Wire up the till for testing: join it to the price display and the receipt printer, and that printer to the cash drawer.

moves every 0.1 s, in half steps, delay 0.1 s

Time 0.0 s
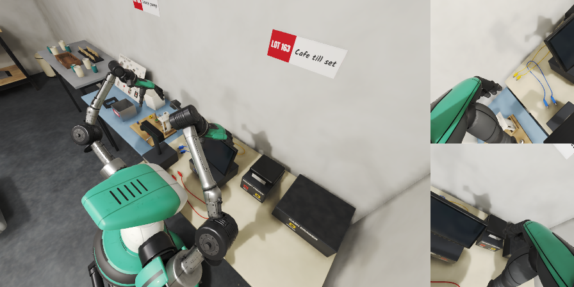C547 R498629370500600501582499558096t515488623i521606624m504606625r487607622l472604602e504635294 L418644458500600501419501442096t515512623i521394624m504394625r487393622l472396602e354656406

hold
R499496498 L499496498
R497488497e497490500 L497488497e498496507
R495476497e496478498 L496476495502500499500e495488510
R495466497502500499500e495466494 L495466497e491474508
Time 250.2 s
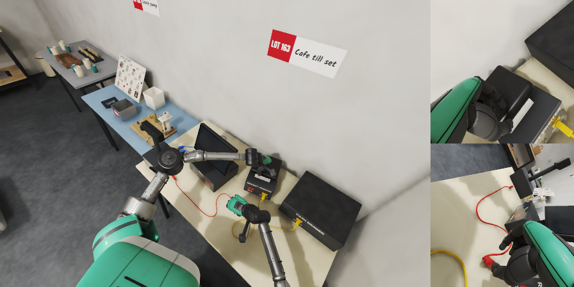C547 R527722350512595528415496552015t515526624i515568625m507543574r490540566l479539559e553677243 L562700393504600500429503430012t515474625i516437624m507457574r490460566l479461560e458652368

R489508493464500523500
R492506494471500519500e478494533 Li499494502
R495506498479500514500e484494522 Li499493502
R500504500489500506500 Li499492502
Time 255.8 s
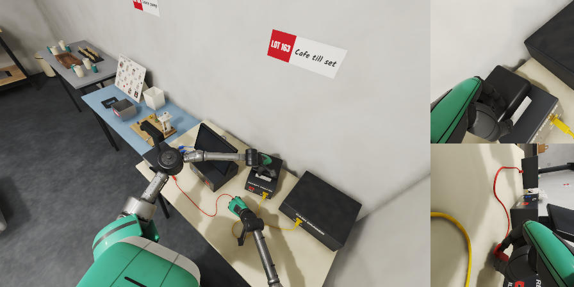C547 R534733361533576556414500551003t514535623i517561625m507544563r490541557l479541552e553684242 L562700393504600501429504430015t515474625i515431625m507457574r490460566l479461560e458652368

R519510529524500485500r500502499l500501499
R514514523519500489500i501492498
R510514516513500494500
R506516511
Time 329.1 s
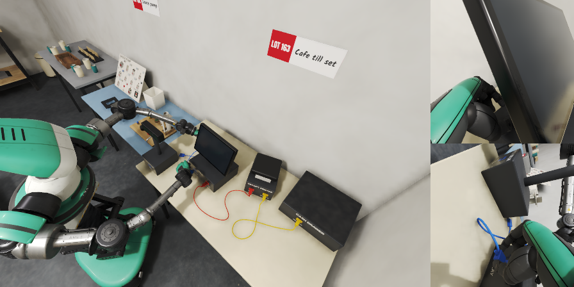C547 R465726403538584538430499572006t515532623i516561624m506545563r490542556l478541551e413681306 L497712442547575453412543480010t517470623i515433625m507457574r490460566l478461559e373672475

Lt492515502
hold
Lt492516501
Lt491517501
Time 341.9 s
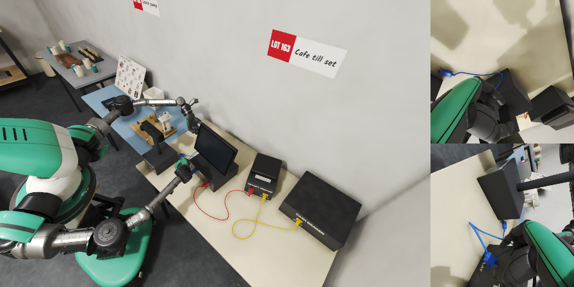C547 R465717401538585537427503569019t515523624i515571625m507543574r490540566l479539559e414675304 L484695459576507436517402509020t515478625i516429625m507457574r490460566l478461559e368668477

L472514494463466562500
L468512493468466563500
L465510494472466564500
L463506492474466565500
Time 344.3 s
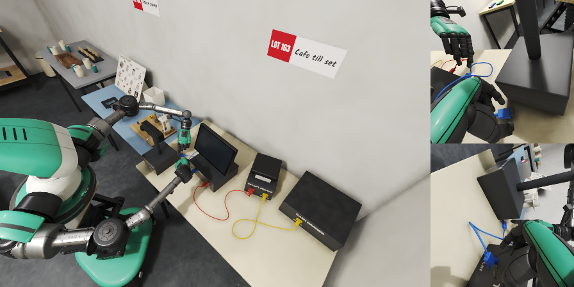C547 R465717401538585537427503569019t515523624i515571625m507543574r490540566l479539559e414675304 L446724448478598498494500600020t515478625i516429625m507457574r490460566l478461559e378664473

hold
L504506495500504500500t500497500i499503500
L504514491502508501500t500492498i500505499
L506524485502512501500t500497500i500501500
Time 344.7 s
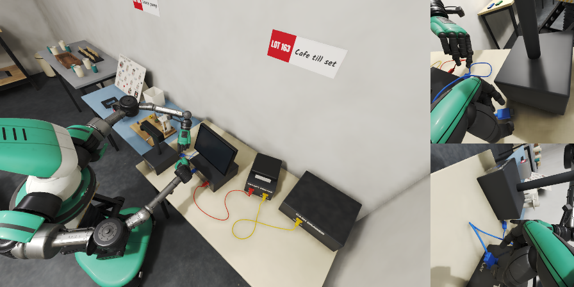C547 R465717401538585537427503569019t515523624i515571625m507543574r490540566l479539559e414675305 L447725448478598499496500600018t515477625i515430625m507457574r490460566l478461559e379665472

L508530483500514500500t501494499i501504499
L505532486499510502500t501487497i501512497m500500498r500500497l501500498
L503528492500506500500t500500501i499502500m500500501r500500501l501500500
L501520496t500498500i500502500m499500500r500500499
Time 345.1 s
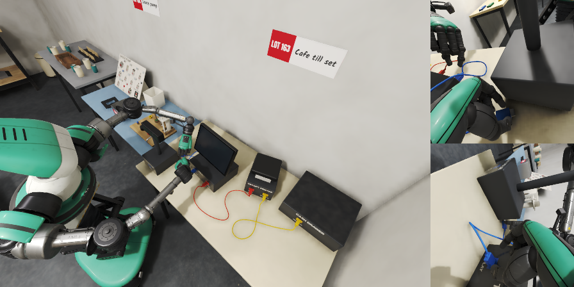C547 R465717401538585537427503569019t515523624i515571625m507543574r490540566l479539559e414675304 L448732445477597501504500600004t516466623i516438623m507457573r490460565l479461558e384666470

L498514499t499507502i499494502m499500502r500500501
Lt499505501
L500502500t499505501i499497502
Lt499501500i500503500
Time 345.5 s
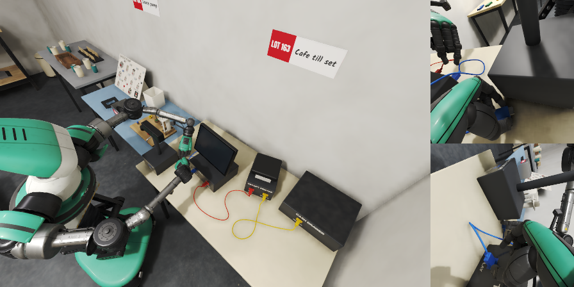C547 R465717401538585537427503569019t515523624i515571625m507543574r490540566l479539559e414675304 L448734444477597501505500600011t516471624i515433625m506457575r490460566l479461559e384667469

Li500505500
Lt500498499i500503499
Lt500489497i501510497m500500498r500500499l500500499
Lt501479494i503518493m500500497r500500497l500500497
Lt502474491i504523491
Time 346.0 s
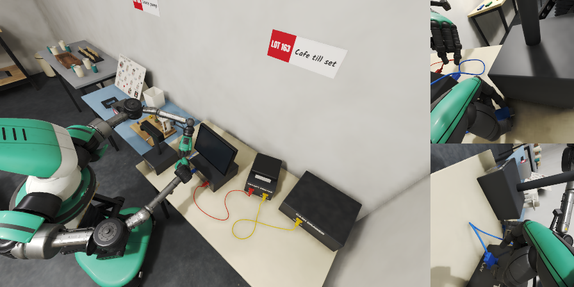C547 R465717401538585537427503569019t515523624i515571625m507543574r490540566l479539559e414675305 L448734444477597501505500600009t516471624i515437625m506457574r490460566l479461559e384667469

Lm500500497r500500497
Lm500500497r500500497l501499498
Lm500500497l501499498
Lm500500497r500500497l501499498
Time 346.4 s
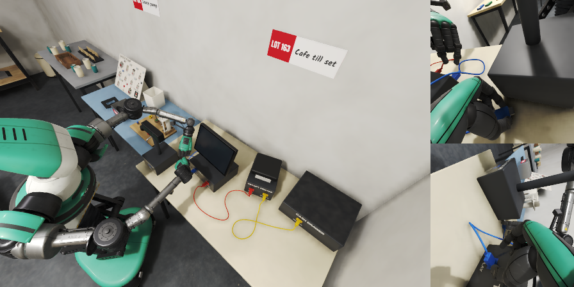C547 R465717401538585537427503569019t515523624i515571625m507543574r490540566l479539559e414675305 L448734444477597501504500600006t516468624i516438625m506456570r490460561l479460555e384667469

Lm500500497r500500497l500500498
R498496499504502501500 L500498500
R498488496509506504500 L500492500m500500497r500499497l500500498
R500474490518510509500 L500478500500502500500t501480493i503520492m500500497
R499460484528516513500 L500460500501504496500t501488497i502512496l500499498
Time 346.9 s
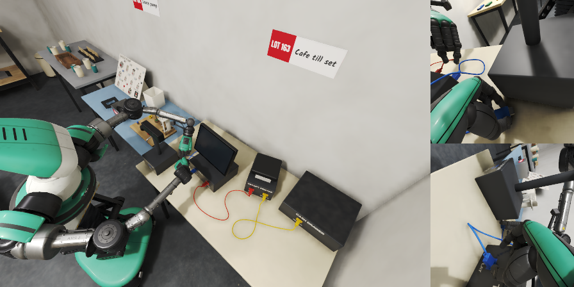C547 R465716401538584539429499570019t515523624i515571625m507543574r490540566l479539559e414676302 L448734444477597501505500600006t516468624i516438625m506456566r490460558l479460553e384667469

R496448479537524518500e497522428 L500440500500508487500t501491497i502509497m500499498r499499499
R492438477545528524500e491528418 L500420500500516477500
R491434476549530524500 L502402501501526468500t501490497m500499499r500498499l500499500
R492434474551530525500 L504390501501534458500i501510497
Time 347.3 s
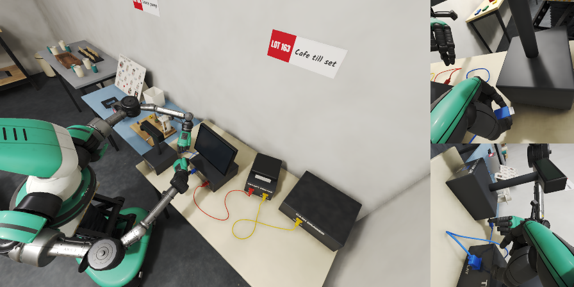C547 R464706398535577554442472577019t515523624i515571625m507543574r490540566l479539559e413680288 L449722445487599503511499599007t516469624i516438625m506456563r490459556l478459551e380664471

R492434474551530525500 L503382502501536451500
R492434477552530524500 L502380504501538448500
R491434478550530523500e469544454 L504382505501540448500e470480510
R491436478551530525500e470540463 L506384505503540450500t501489497i501511497
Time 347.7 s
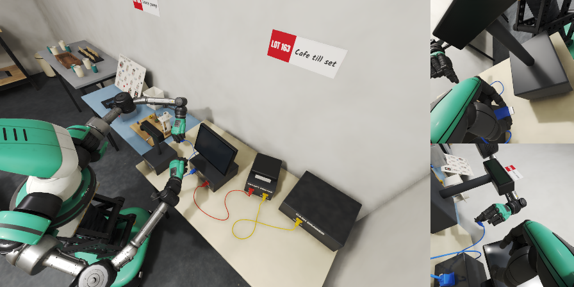C547 R462691394536560571468436570019t515523624i515571625m507543574r490540566l479539559e408691274 L451697445522597503535489593008t516469624i516438625m506455563r490457556l478458551e372660475

R490438480551530525500 L508382503501540448500t501490497i501510497
R492442484548530523500 L506386505501540448500
R494448491543526520500 L507396500501538448500
R496460502535520516500 L508412489501538448500
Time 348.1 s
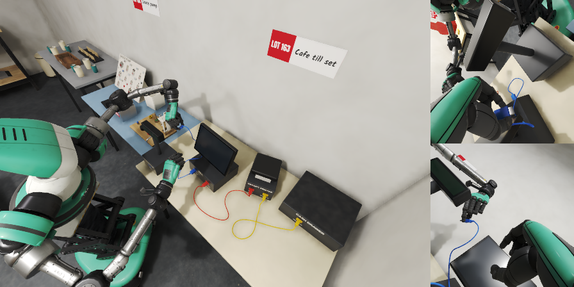C547 R461677390544540580496411546019t515523624i515571625m507543574r490540566l479539559e402698268 L454672446557582492553471579008t516469624i515438625m506455563r490457556l478458551e368657476

R498476509524514511500 L510438473501540448500
R502490511512508507500 L512464454501540448500
R503498510506504502500 L514488438501538448500t501489497i502511497
L516506425501538448500t501486496i502514495
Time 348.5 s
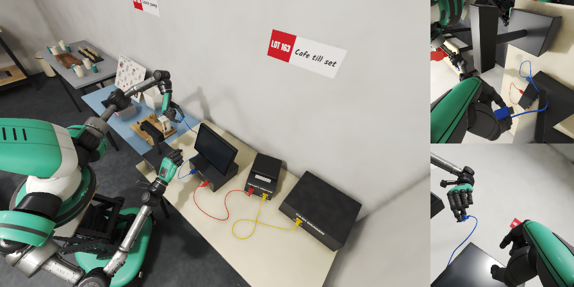C547 R460671391550529581508405529019t515523624i515571625m507543574r490540566l479539559e401704271 L456657441577559475558451564007t516469624i515438625m506455563r490457556l478458551e366657477

L515514419501540448500t501484495i503516494
L517518418501540448500t501481494i503518493
L517518420499540447500t502479493i504520493
L519520422499540447500t502477491i504522491
